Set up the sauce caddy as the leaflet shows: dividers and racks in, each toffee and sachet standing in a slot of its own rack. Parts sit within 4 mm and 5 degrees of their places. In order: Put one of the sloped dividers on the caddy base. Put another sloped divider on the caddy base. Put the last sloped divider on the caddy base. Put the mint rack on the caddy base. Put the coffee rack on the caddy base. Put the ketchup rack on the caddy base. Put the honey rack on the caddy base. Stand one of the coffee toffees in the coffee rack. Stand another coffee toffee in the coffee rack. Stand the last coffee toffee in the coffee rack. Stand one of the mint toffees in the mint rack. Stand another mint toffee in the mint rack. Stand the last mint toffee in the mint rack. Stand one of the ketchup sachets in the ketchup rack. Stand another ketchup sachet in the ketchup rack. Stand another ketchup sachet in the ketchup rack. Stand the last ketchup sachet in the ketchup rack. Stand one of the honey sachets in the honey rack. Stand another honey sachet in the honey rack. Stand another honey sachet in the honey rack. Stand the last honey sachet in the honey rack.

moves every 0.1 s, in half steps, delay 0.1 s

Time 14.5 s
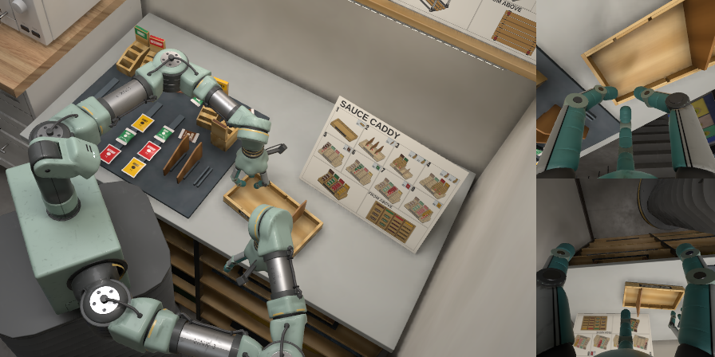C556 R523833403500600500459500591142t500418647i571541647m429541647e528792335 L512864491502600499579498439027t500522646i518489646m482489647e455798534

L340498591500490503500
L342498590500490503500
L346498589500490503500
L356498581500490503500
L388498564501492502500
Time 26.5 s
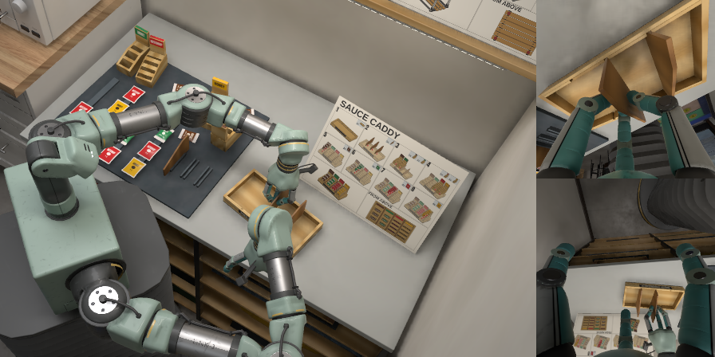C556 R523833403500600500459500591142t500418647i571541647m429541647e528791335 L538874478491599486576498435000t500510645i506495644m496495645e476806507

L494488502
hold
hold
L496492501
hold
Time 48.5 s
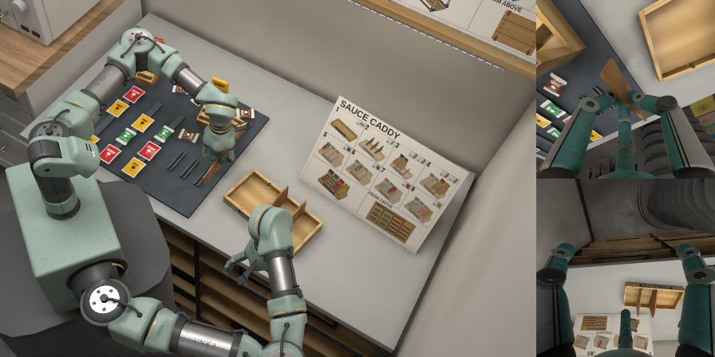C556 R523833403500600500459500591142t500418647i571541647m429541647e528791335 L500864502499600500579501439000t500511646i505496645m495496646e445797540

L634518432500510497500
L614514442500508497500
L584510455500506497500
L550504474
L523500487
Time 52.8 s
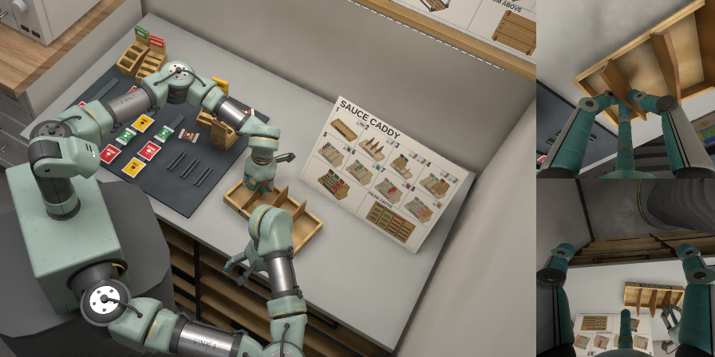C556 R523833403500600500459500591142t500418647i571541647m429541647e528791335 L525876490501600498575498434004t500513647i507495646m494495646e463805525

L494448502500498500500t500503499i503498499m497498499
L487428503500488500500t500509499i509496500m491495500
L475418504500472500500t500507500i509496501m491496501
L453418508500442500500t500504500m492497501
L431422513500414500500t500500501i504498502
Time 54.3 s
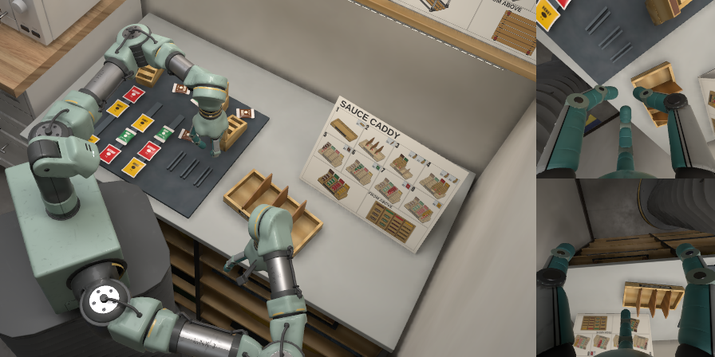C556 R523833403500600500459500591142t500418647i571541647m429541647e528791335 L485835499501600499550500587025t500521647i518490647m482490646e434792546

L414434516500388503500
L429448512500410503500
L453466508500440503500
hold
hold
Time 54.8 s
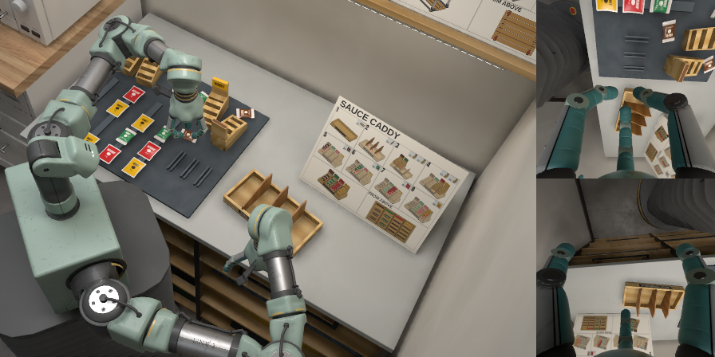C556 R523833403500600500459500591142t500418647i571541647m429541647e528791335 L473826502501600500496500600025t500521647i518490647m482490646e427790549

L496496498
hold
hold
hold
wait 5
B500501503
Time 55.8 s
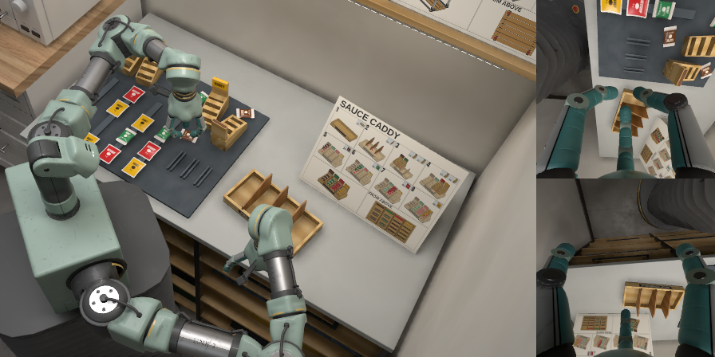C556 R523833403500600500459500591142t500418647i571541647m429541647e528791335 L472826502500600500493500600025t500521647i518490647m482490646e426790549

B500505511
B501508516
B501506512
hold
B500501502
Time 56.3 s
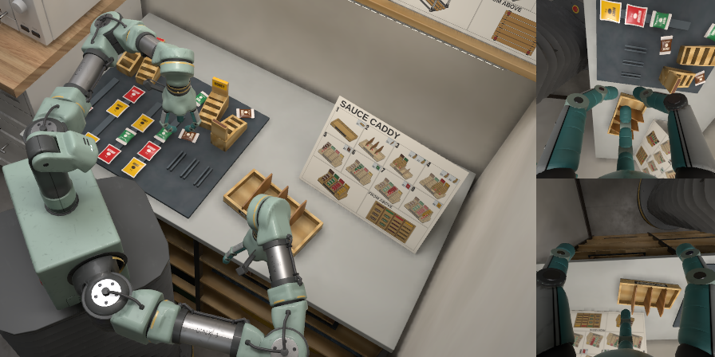C556 R522833410500600499456501590142t500418647i571541647m429541647e530791341 L468826507500600499490501599025t500521647i518490647m482490646e420790552

L501494489 B500501503
B500502505
B500503506
B500504508
B501505509
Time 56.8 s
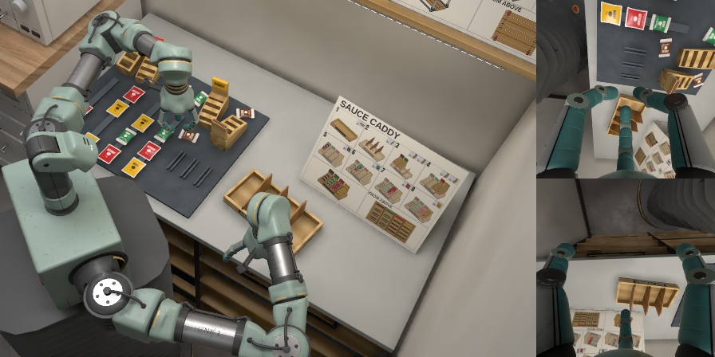C556 R522833412500600500454500589142t500418647i571541647m429541647e531791345 L466826508500600500488500599025t500521647i518490647m482490646e418790553

B501506511
B501506512
B500506514
B500507514
B500507515
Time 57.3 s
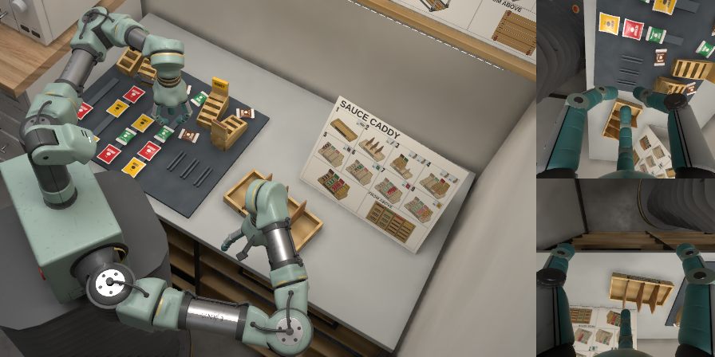C556 R521833420500600500450500587142t500418647i571541647m429541647e533791353 L461826513500600500483500599025t500521647i518490647m482490646e410790556

B501508516
B501508517
B501509518
B501509518
B501509518
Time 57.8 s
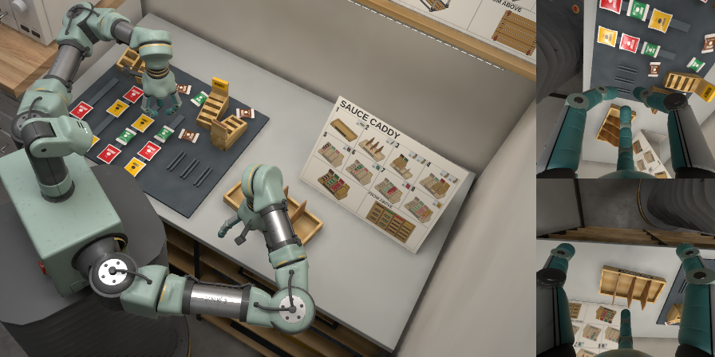C556 R518833431500600500445500583142t500418647i571541647m429541647e534791365 L453826521500600500477500597025t500521647i518490647m482490646e399790560

B500508518
B500509519
B501509519
B501509518
B501508517
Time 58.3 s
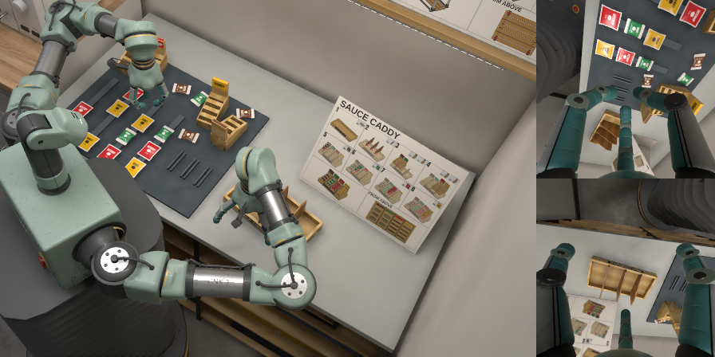C556 R515833443500600500439500580142t500418647i571541647m429541647e535791378 L443826527500600500471500596025t500521647i518490647m482490646e387790563

B501508517
B501508517
B500508516
B500507514
B500506513
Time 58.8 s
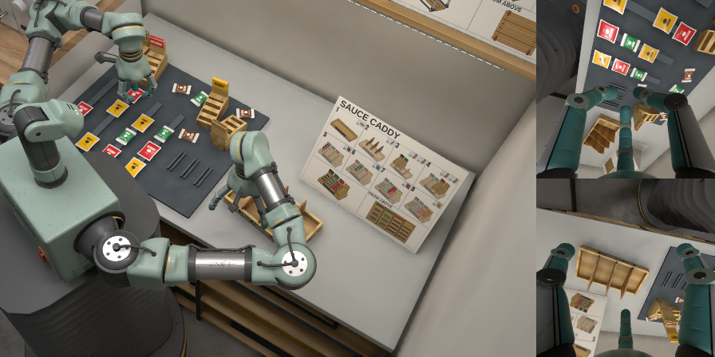C556 R511833453500600500435500576142t500418647i571541647m429541647e535791389 L435826533500600500465500594025t500521647i518490647m482490646e377790566

B501506513
B501506512
B501505510
B500504508
B500503507
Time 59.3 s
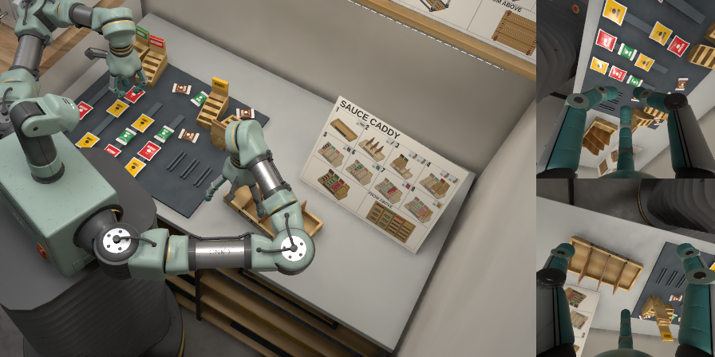C556 R508833459500600500432500573142t500418647i571541647m429541647e535791397 L429826537500600500462500592025t500521647i518490647m482490646e370790567

B500503505
B500502504
hold
hold
hold
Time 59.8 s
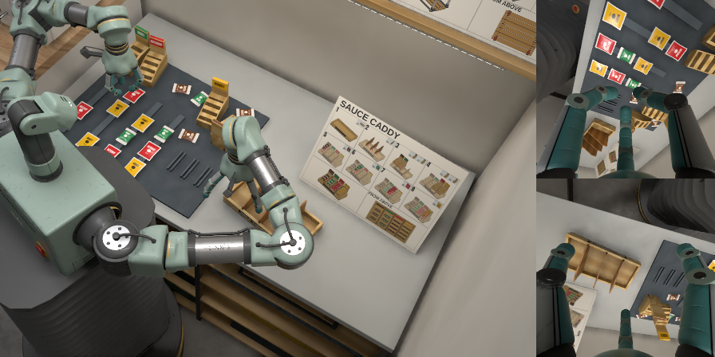C556 R507833461500600500431500572142t500418647i571541647m429541647e535791399 L427826538500600500460500592025t500521647i518490647m482490646e368790567

hold
hold
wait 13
B500500498
B500500489
B499500475
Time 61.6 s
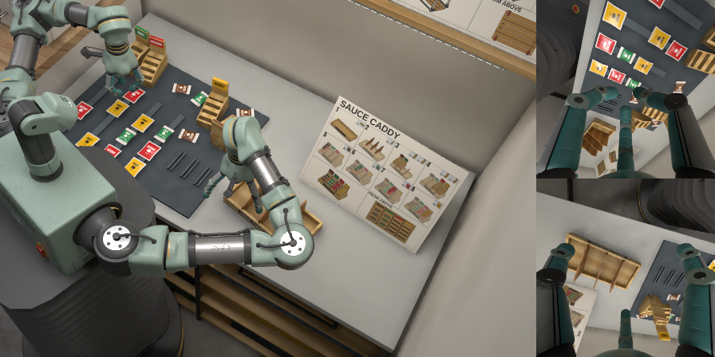C556 R508833461500600500431500573142t500418647i571541647m429541647e535791397 L428826537500600500461500592025t500521647i518490647m482490646e369790567

B499499459
B499499445
B498499435
B498499429
B498499427
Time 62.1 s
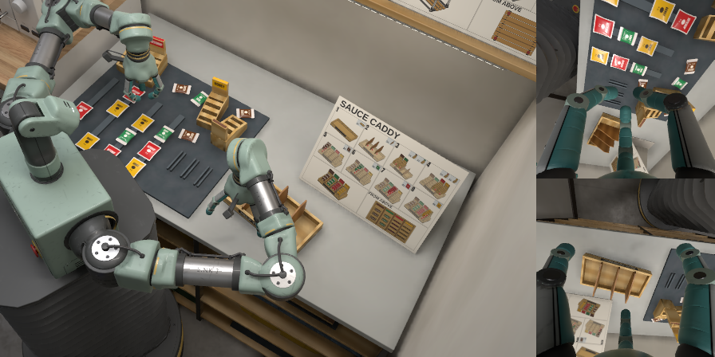C556 R511833440500600500446500584142t500418647i571541647m429541647e525791370 L446826530500600500478500598025t500521647i518490647m482490646e397790570

B498499428
B498499434
B499499443
B499499456
B499499471
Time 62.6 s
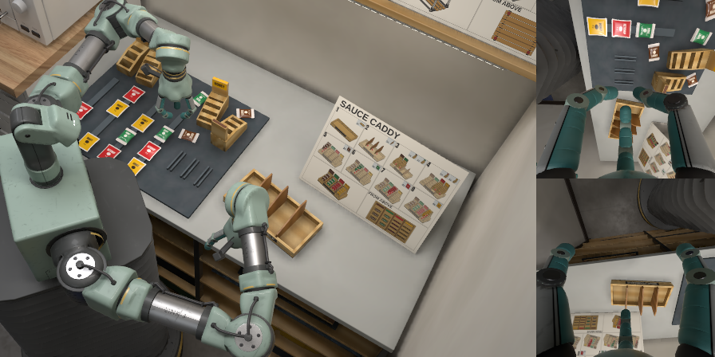C556 R510833412500600500467500594142t500418647i571541647m429541647e509791343 L468826515500600500501500600025t500521647i518490647m482490646e428790566

B499500487
hold
hold
hold
hold
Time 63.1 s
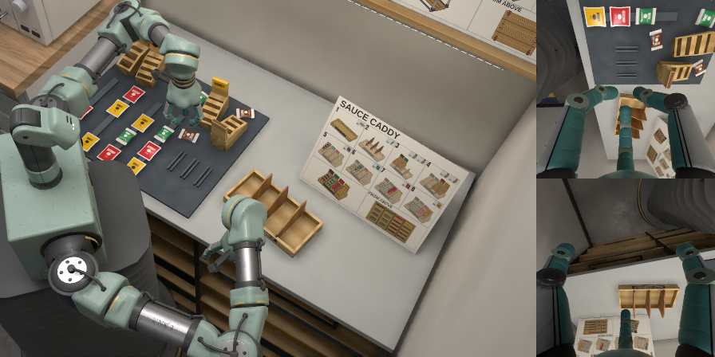C556 R509833408500600500470500595142t500418647i571541647m429541647e507791340 L471826512500600500505500600025t500521647i518490647m482490646e431790565

hold
L491502517500502500500t500503500i503498500m497498500
L480508543500506500500
L464518584500510500500
L449524620500516500500
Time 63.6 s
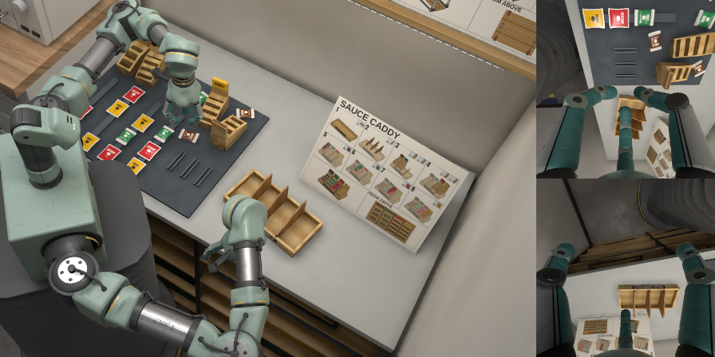C556 R509833408500600500470500595142t500418647i571541647m429541647e507791340 L470826516500600500507500600031t500523647i520488647m480488646e425790568

L439530646500518500500
L434532657500520500500
L432534661502522499500
L432534661502522499500
L432534661502522499500
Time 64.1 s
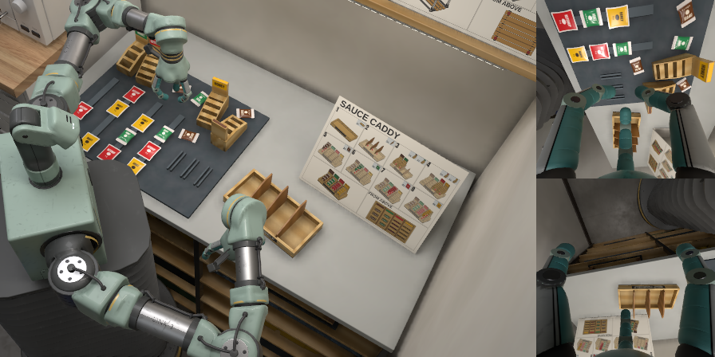C556 R509833408500600500470500595142t500418647i571541647m429541647e507791340 L459833544500600499519501598032t500524647i521488647m479488646e395792574

L432534661503522500500
L431534662503522500500
L431534662503522500500
L431534662503522500500
L432534661503522500500
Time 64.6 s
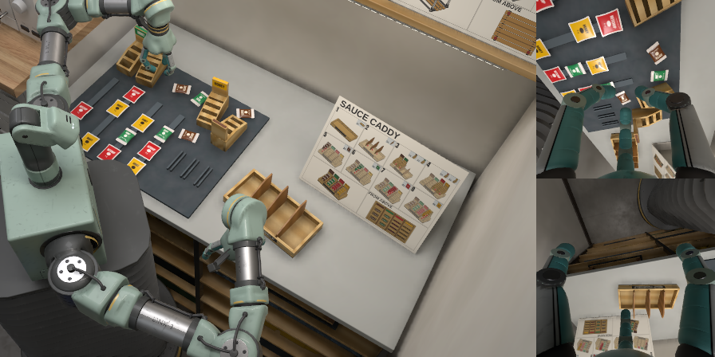C556 R509833408500600500470500595142t500418647i571541647m429541647e507791340 L447840576500600499533501594032t500524647i521488647m479488646e377794573

L432534661503522500500
L432534661502522499500
L432534661502522499500
L434534657502522499500
L440530645503520500500
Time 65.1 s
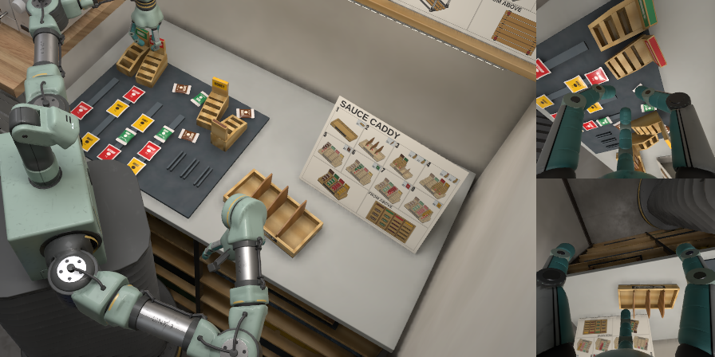C556 R509833408500600500470500595142t500418647i571541647m429541647e507791340 L435847609500600499546501589032t500524647i521488647m479488646e375795572

L448526626503516500500
L463516587503512500500
L478508550
hold
hold
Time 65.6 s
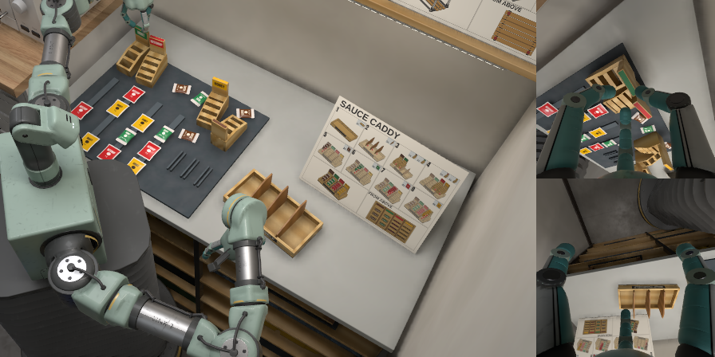C556 R509833409500600500470500595142t500418647i571541647m429541647e507791340 L427852629500600499554501584032t500524647i521488647m479488646e383796574

L500496500
hold
hold
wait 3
L499494496
L501494494
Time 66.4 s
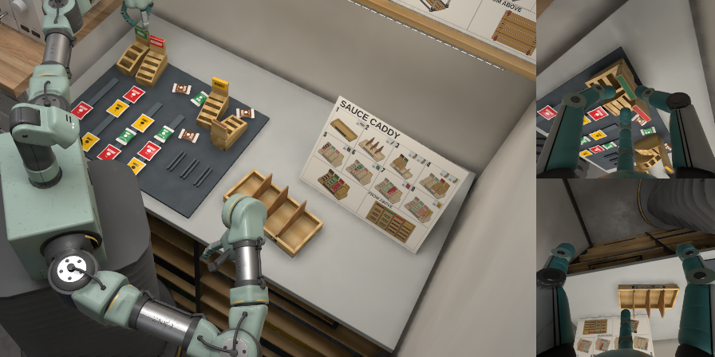C556 R509833408500600500470500595142t500418647i571541647m429541647e507791340 L427852630500600500554500584032t500524647i521488647m479488646e384796574

hold
hold
hold
hold
L498508497
L498522497
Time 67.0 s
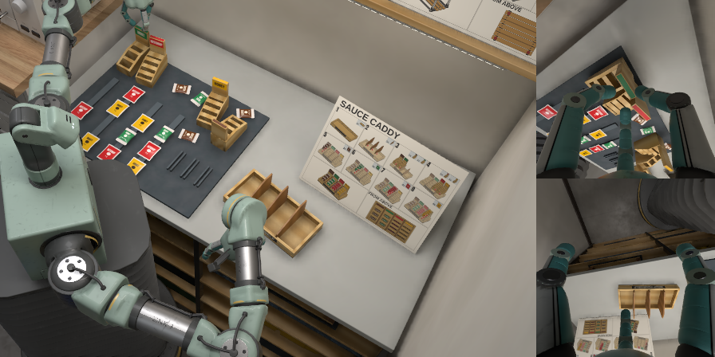C556 R509833408500600500470500595142t500418647i571541647m429541647e507791340 L427852630500600500554500584032t500524647i521488647m479488646e384796574

L495542496
L495554496t500495500i496502500m503502500
L495556496500498500500t500494500i495503500m504502500
L496548495t500494500m504502500
L496530495t500494500i495503500m504503500
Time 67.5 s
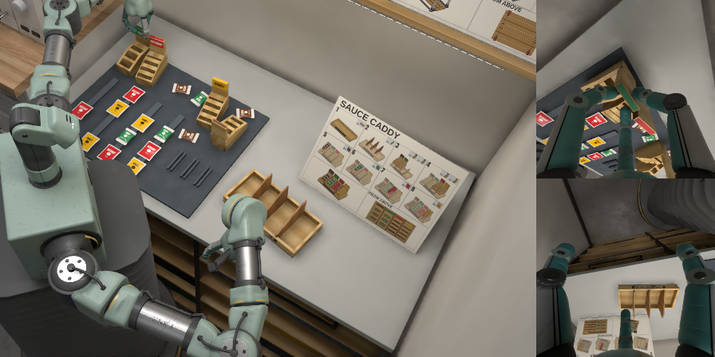C556 R509833408500600500470500595142t500418647i571541647m429541647e507791340 L427862629500600500554500584023t500519647i517490647m482490646e383799574

Lt500499500i495503500m504503500
Li495503500m504503500
L498498497i495503500m504502500
Li495503499m504502500
Lt500499499i499501499m505503500
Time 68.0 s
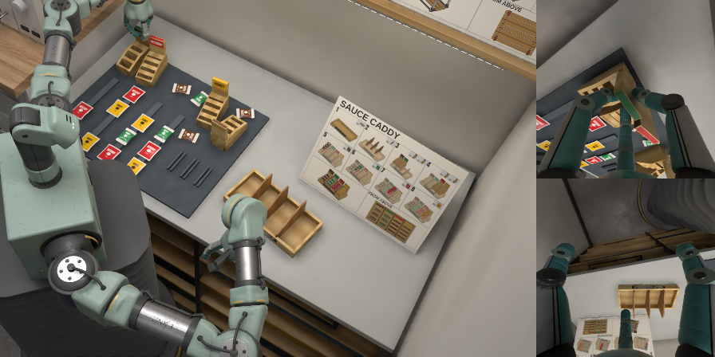C556 R509833408500600500470500595142t500418647i571541647m429541647e507791340 L427864629500600500554500584015t500519648i511493647m487492647e383799573

Lm505503500
Lm505503499
Lt500495498i495504498m505504497
Lt500486494i484510491m514510490
Lt500478488i475515481m523515481
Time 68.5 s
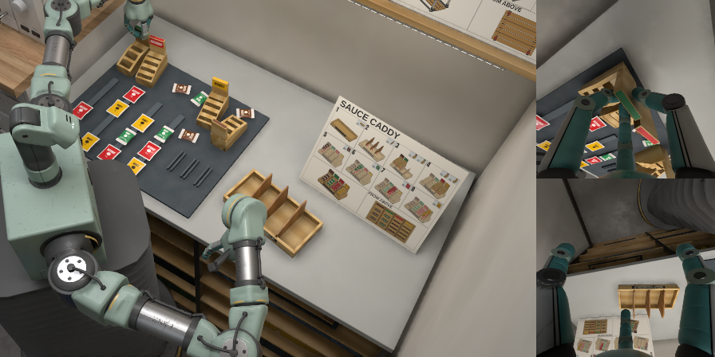C556 R509833408500600500470500595142t500418647i571541647m429541647e507791340 L427864629500600500554500584008t500518647i508494646m493494646e383799574

Lt500475486i476516480m523516480
L499492496i479516482
L498486497m522516482
L496472498
L494456499m521517482
L491434502
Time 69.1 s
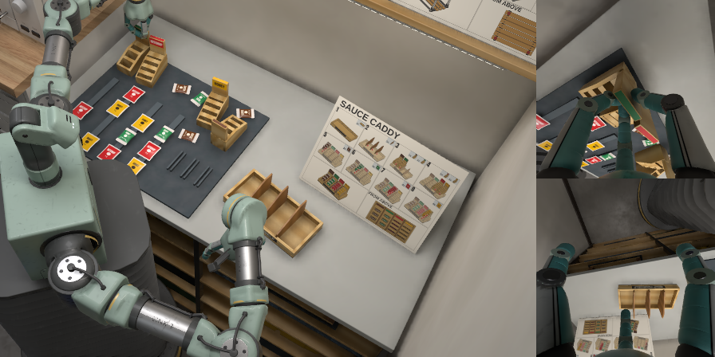C556 R509833408500600500470500595142t500418647i571541647m429541647e507791340 L426862630500600500554500584005t500517646i505495644m495495645e383799573

L485414504
L485394504i480517483
L487380503
L493368501
L499364496i481517483m520518482e536448500
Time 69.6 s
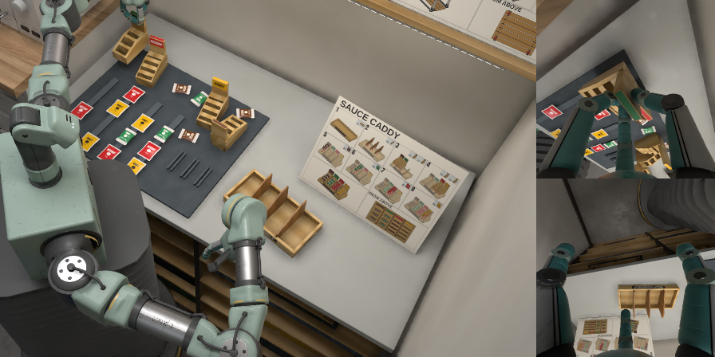C556 R509833408500600500470500595142t500418647i571541647m429541647e507791340 L424845631500600500554500584005t500517646i505495644m495495645e383794574

L514376479e530448500
L529396460499502498500e517456499
L553430428e499474498
L574460402498504497500
L589482383495504496500
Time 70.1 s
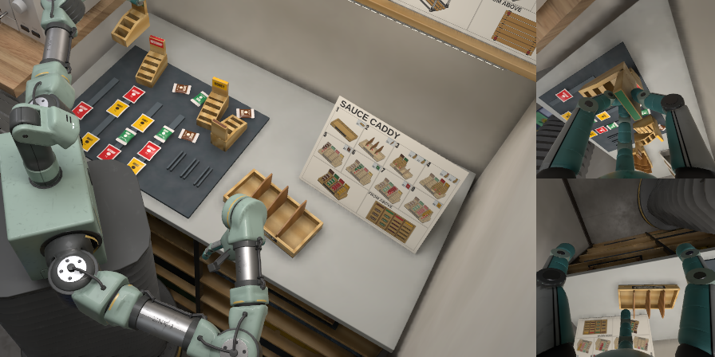C556 R509833408500600500470500595142t500418647i571541647m429541647e507791340 L429825625501600500554499584005t500517646i505495644m495495645e384787573

L596492375495504496500t500476486i482518483m519518482
L599494373494504495500
L600496372495504494500
L600496372495504494500
L600496372495504494500
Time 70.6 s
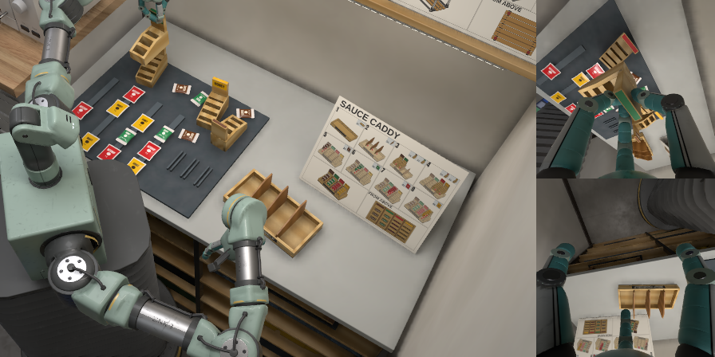C556 R509833408500600500470500595142t500418647i571541647m429541647e507791340 L448824601504600498557500582005t500517646i506495644m495495645e386788573

L600496372495504494500i482518484m518519483
L600496372495504494500
L600496372495504494500
L600496372495504494500
L600496372495504494500t500475485i483518484
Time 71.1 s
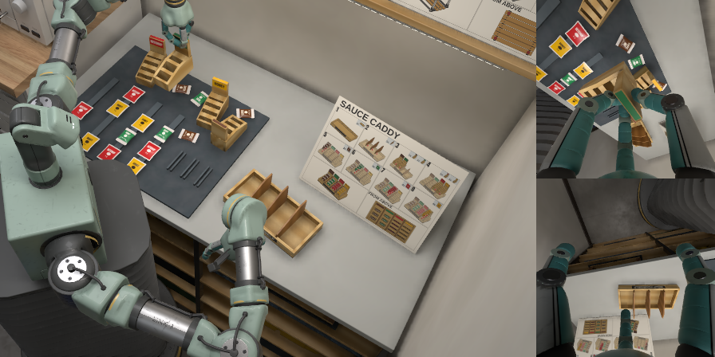C556 R509833408500600500470500595142t500418647i571541647m429541647e507791340 L467824577507600495559499581005t500517646i505495645m494495645e398788573

L599496373495506494500
L599496373495504494500
L599496373495504494500e607502478
L599496373495504494500i484518485m517519484e612500472
L599496373495504494500
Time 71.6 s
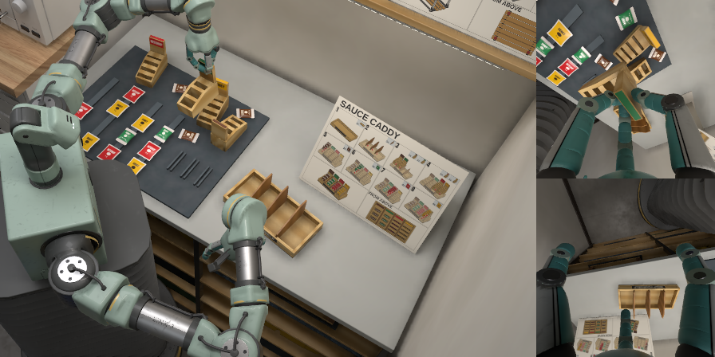C556 R509833408500600500470500595142t500418647i571541647m429541647e507791340 L487824552511599493561499579005t500517646i505495645m494495645e417788570

L598496371495504494500
L599496373495504494500
L599496373497504492500
L600496374497504492500
L599496373497504492500i485519485m516519484
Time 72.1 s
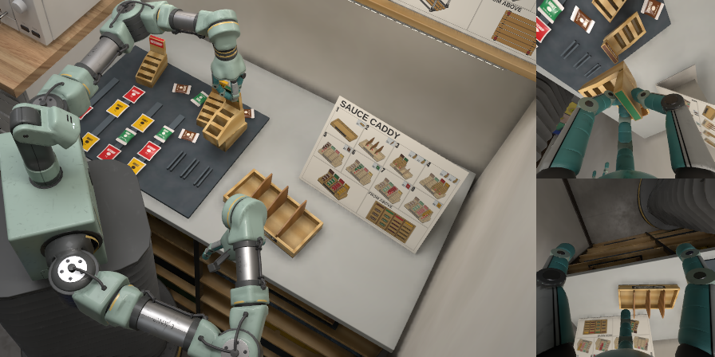C556 R509833408500600500470500595142t500418647i571541647m429541647e507791340 L506824527514598490563499577005t500517646i505495645m494495645e439789560

L599496373497504492500
L599496373497504492500
L597498377497504492500
L587508387498504494500t500476487i477514481m524515480
L573526405496504495500
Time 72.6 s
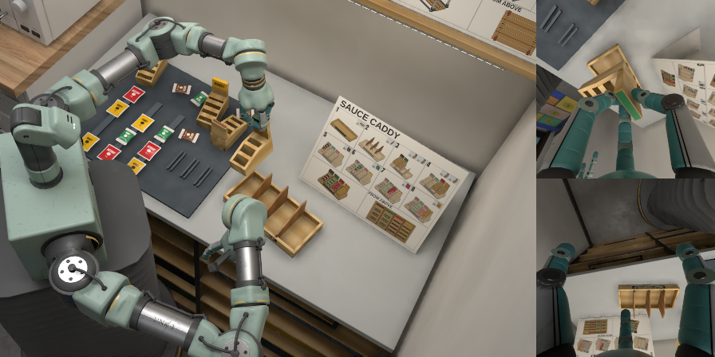C556 R509833408500600500470500595142t500418647i571541647m429541647e507791340 L526824503518598487565498576005t500517646i506496645m494496645e459789544

L550556434
L527580464
L511582484
L500568497
L497540500
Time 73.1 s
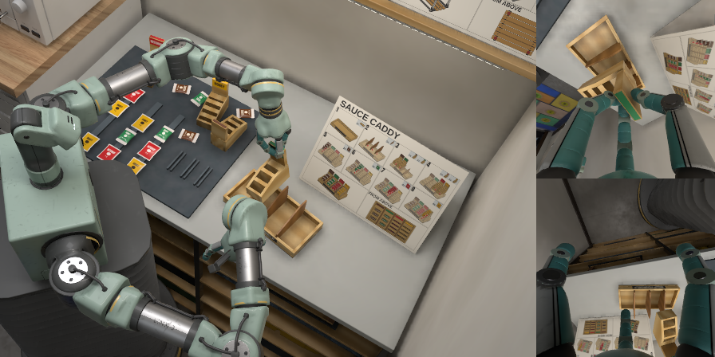C556 R509833408500600500470500595142t500418647i571541647m429541647e507791340 L534835492519597486566498575005t500517646i505495645m495495645e465795537

hold
hold
L497498500
hold
hold
hold
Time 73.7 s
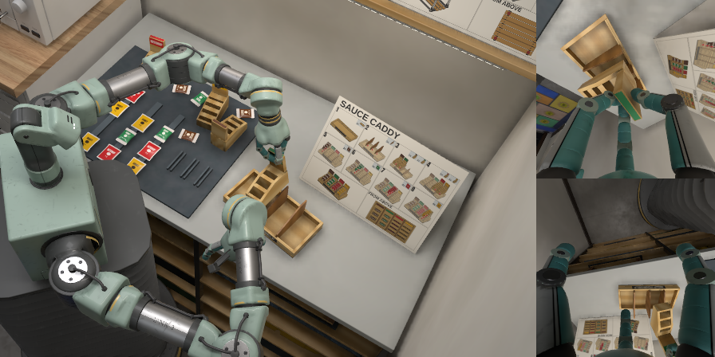C556 R509833408500600500470500595142t500418647i571541647m429541647e507791340 L534840492519597486566498575005t500517646i505495645m495495645e465799537

hold
L494498502
hold
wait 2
L497496502
hold
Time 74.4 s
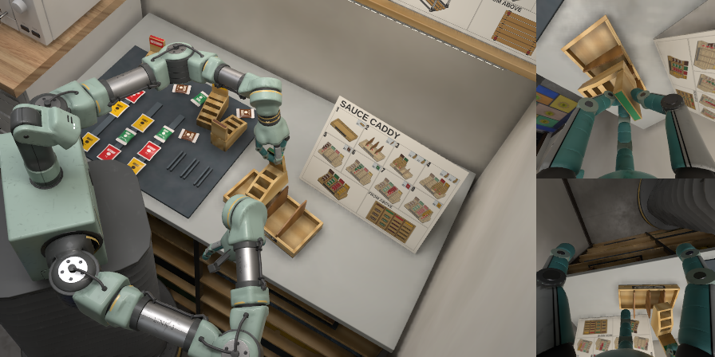C556 R509833408500600500470500595142t500418647i571541647m429541647e507791340 L534841492519597486566498575005t500517646i505495645m495495645e464800538

hold
L497498500500500497500
L497500500501500494500
L499510498499500493500
L497518500498500491500
L497526500
